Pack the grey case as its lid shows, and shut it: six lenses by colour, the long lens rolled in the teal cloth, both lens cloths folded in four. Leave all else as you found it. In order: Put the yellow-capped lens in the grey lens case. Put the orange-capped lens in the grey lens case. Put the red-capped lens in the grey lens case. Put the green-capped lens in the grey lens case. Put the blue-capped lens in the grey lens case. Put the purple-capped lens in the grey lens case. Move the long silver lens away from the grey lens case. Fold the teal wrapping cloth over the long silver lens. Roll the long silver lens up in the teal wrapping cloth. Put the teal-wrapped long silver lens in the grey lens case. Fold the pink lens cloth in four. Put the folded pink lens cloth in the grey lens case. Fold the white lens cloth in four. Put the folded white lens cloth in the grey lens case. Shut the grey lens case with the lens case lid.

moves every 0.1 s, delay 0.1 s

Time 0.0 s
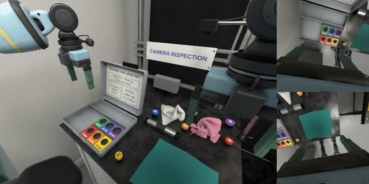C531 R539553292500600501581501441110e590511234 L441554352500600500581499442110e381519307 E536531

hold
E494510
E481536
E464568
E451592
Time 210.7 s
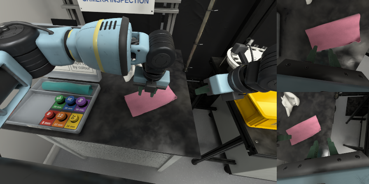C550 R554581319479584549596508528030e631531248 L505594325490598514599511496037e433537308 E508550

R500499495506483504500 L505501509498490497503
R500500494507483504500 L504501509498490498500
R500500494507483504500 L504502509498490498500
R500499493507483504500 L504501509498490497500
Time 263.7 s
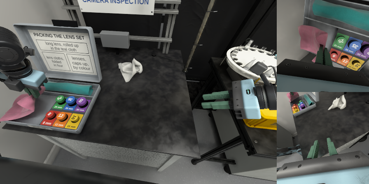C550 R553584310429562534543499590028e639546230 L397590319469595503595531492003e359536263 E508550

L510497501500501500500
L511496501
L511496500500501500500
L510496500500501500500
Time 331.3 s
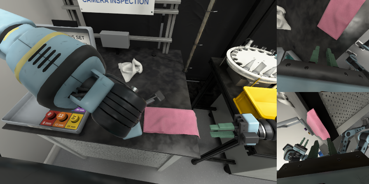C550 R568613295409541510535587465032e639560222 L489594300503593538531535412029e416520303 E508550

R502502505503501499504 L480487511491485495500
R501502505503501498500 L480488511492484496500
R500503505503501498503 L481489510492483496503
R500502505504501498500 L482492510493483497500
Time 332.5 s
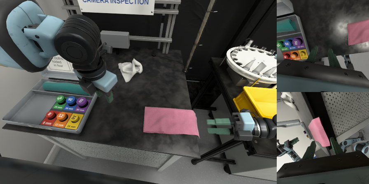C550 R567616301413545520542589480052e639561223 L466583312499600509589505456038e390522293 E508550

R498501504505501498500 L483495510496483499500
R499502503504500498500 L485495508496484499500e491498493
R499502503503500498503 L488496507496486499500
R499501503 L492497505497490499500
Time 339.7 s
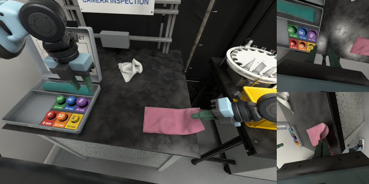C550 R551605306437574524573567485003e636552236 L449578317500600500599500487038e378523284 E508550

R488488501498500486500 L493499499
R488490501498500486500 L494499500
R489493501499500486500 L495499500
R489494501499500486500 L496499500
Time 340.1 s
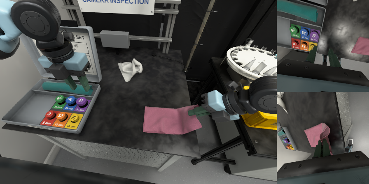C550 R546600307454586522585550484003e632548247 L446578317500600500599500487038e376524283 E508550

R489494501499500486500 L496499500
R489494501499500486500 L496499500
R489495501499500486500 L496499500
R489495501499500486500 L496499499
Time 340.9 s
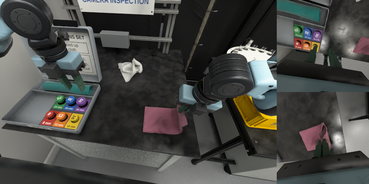C550 R535596308492598519598511482003e613538272 L442577316500600500599500487038e373524280 E508550

R488499501499500486500 L495499500
R486501501499500486500 L495499500
R485504502499500486500 L494501499
R485504502499500486500 L494500499
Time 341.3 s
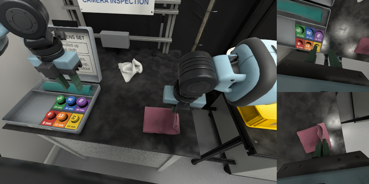C550 R529597308513598518598491482003e598534282 L440577316500600500599500487038e372524279 E508550

R486506501499500486500 L494499499
R487506501499500486500 L495498500
R488507502499500486500 L495499500
R488507502499500487500 L494499500
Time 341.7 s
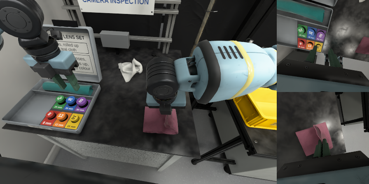C550 R523600309533593516594470482003e581533289 L438576316500600500599500487038e371525277 E508550

R486510501498500488500e461500509 L491498499
R483513501499500488500e457496507 L490498499
R483514502499499489500e457497505 L490498499
R486512502499500491500e465500503 L490499500e494501493
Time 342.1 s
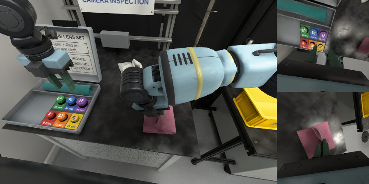C550 R517605309549586515587453484003e563532291 L434575316500600500599500487038e368526274 E508550

R491509501500500494500e476502501 L493499500
R495505500500500496500e484499500 L497498500501500500500
R498504500e491499500
Re497498499 L499499500
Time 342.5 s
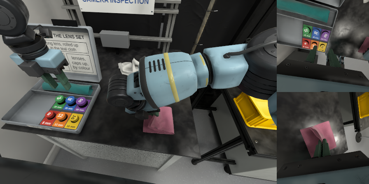C550 R514607309555582514584447484003e555531291 L432574315500600501599500487038e367526272 E508550

hold
hold
hold
hold
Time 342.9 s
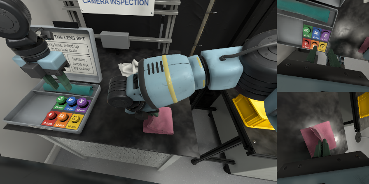C550 R514609310555583514584448484003e555533292 L431576316500600500599500487038e367526273 E508550

hold
hold
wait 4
R499501500500500499500
R497503500500500497500
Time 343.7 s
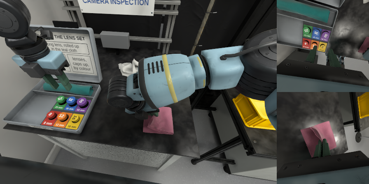C550 R514609310555583514584448483003e555533292 L431576316500600501599500487038e367526273 E508550

R494505500499500496500
R492506501499500495500
R493507501500500495500
R493508501500499495500
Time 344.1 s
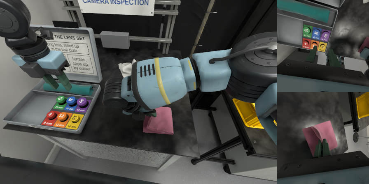C550 R511611310560579513580442484003e548536292 L431576316500600501599500487038e367526273 E508550

R493508501
R494508501500500499500
R496506501
R497504500
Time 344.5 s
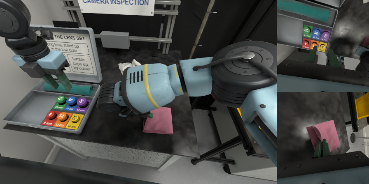C550 R509614310563577514578439484003e544539291 L431576316500600501599500487038e367526273 E508550

hold
hold
hold
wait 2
Re504509501
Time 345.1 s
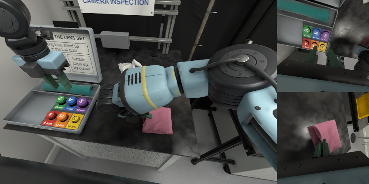C550 R508615310562577514578439484003e543540291 L431576316500600501599500487038e367526273 E508550

Re508515501
R500500501500500500510e506517501
Re503513501
R499501500
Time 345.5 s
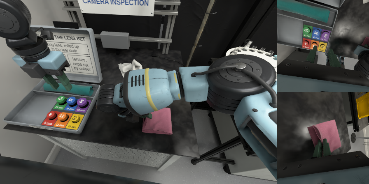C550 R508615310562577513578439484013e546546292 L431576316500600501599500487038e367526273 E508550

R499500500
hold
R498499501
R495497501
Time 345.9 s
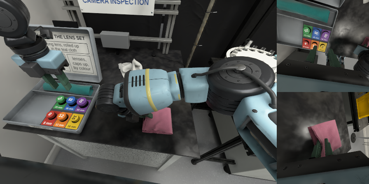C550 R508615310562577514578439484013e545546291 L431576316500600501599500487038e367526273 E508550

R493495501
R493494501
R492493501
R490492501
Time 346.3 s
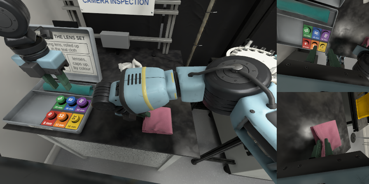C550 R505612311563577514578439484013e543545291 L431576316500600501599500487038e367526273 E508550

R488492501
R490493502e493504498
R494496501
hold
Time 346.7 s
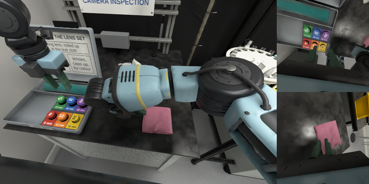C550 R501610312562577513578440484013e540546290 L432576316500600501599500487038e367526273 E508550

hold
hold
R501495500500500502500 L501500500
R502489500500500505500e513486502 L502500500
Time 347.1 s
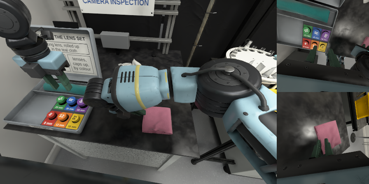C550 R501609311562578513579440484013e540546291 L432576316500600501599500487038e367526273 E508550

R505481500501500510500e522470503 L505500499
R509475499501500513500e530459502 L508500499499500500500
R517475497498500515500e540459500 L512500499
R524478496495499515500 L516500499
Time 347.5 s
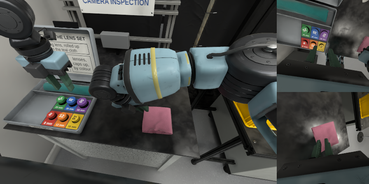C550 R505600311547587514588455485013e553531292 L435576316500600500599500487038e369525275 E508550

R530480495493499515500e556483495 L519501499
R534482494493499514500e560489491 L520502499
R536482494493499514500e560494487 L520501499
R536483495493499513500 L522501499
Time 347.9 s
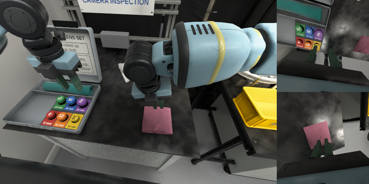C550 R519591309527596506596474490013e579525288 L443576315500600500599500487038e374523280 E508550

R536485495494499512500 L526504498
R537487494495500511504 L529505498500500501500
R538490494497501508500 L535505497e528490520
R539492494499502506503 L540506497500500501497
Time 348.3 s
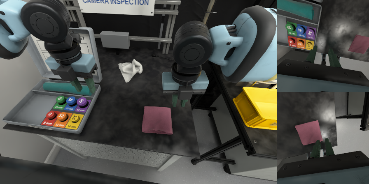C550 R535585307511599499599489492017e601527279 L456578314499600500599501487038e384521288 E508550

R538493495501502505500 L541507496
R538494495501502504503 L542508496500499501500
R538494495500502504500e532502470 L542507496
R538494494500501504500e531503468 L542508497501500501497
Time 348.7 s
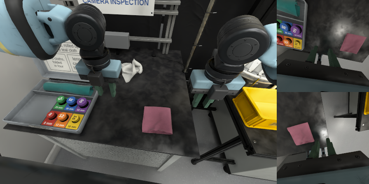C550 R552582305504600500599496488023e617528266 L474582313497600500599503488035e400519298 E508550

R534495495500501504500e525503471 L542509497
R530496496 L541510496500499501500e542499512
R526497496500501501500 L540512496e542501510
R523496497 L540513496
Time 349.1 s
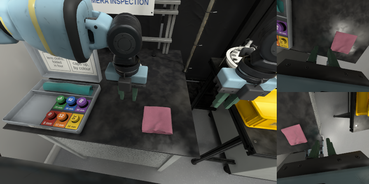C550 R566580303500600500599500487023e626529255 L492586312495600500599505489032e418519304 E508550

R522498497 L540515496501500500500
R522498497 L540514496501499501500
R522498497 L541513496
R521498498 L541514496500500501500e544508499
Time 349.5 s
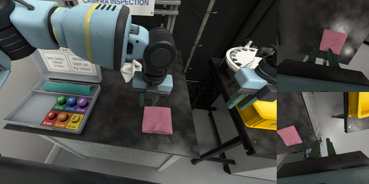C550 R575579302500600500599500487023e631531248 L510592310494600500599506490032e437523306 E508550

R521498497 L539516496500500501500e541509497
R521498497 L537518496e539513496
R520498497 L530521497e531514496
R518499497 L522523498500500500500
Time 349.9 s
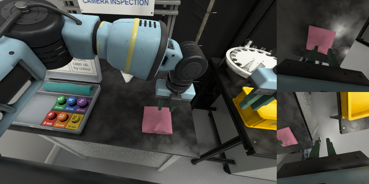C550 R585579301500600500599500487023e634532242 L525600309493600500599507490032e454528305 E508550

R513499498 L514518499
R508500499 L508512499
L503506499501500500500
hold
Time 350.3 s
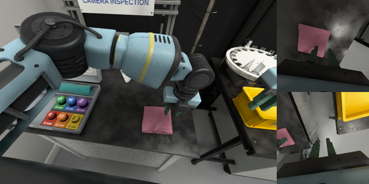C550 R589578300500600500599500487023e635533239 L530606308492600500599508490032e459532304 E508550

hold
hold
L500503500
L500506500
L501510500
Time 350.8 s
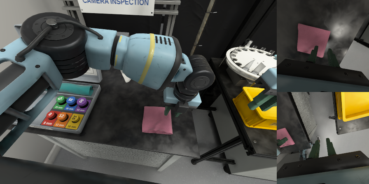C550 R589578300500600500599500487023e635533239 L530607308492600501599508490032e459532304 E508550

L501512499
L501514499
L501514499
L501513500
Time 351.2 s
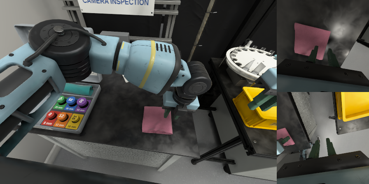C550 R588578300500600500599500487023e635533239 L530612308492600501599508490032e460536304 E508550

L500511500
L500508500
L500504500
L500502500
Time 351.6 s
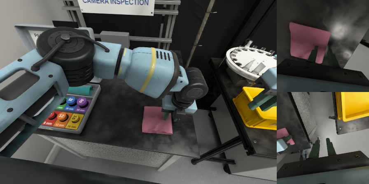C550 R588578300500600500599500487023e635533239 L530616308492600501599508490032e460538304 E508550

hold
hold
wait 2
L500502500
L500504500
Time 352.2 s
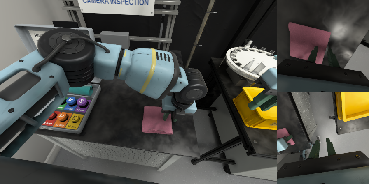C550 R588578300500600500599500487023e635533239 L530616308492600501599508490032e460539304 E508550

L500504500
L500503500
L499504500
L499504500
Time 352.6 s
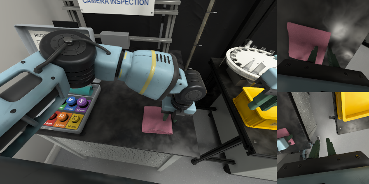C550 R588578300500600500599500487023e635533239 L530618308492600501599508490032e460540304 E508550

L500504500
L499504500500500500497
hold
L498504500499500501496
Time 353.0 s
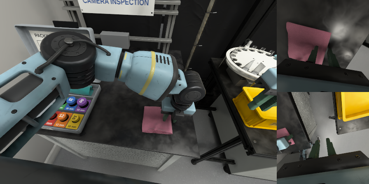C550 R589578300500600500599500487023e635533239 L530619308493600501599507490029e460540304 E508550

L498504500
L498503500500500500497
R500500501 L497503500
L498504500500500500496
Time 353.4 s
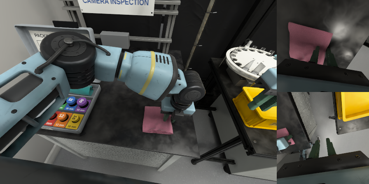C550 R589578300500600500599500487023e635533239 L529618308492600501599508490024e460540304 E508550

L498503500
L497503500500500500496
hold
L497504501500500500497
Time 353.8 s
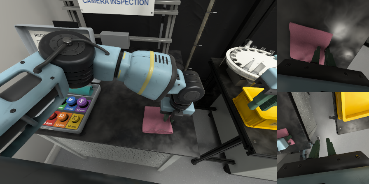C550 R588578300500600500599500487023e635533239 L529618308492600501599508490017e459540304 E508550

hold
L497503500499500500496
hold
L498504501500499500497
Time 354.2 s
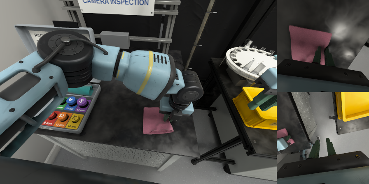C550 R588578300500600500599500487023e635533239 L528618308492600501599508490012e459540305 E508550

L498504501
L498504500500500500497
L497503500
hold
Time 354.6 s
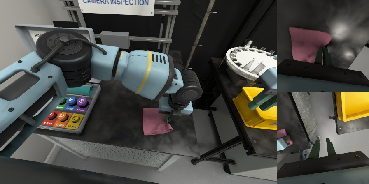C550 R588578300500600500599500487023e635533239 L528618308492600501599508490005e458539305 E508550

L498504500
L498504500
hold
L498503500
hold
L499504500
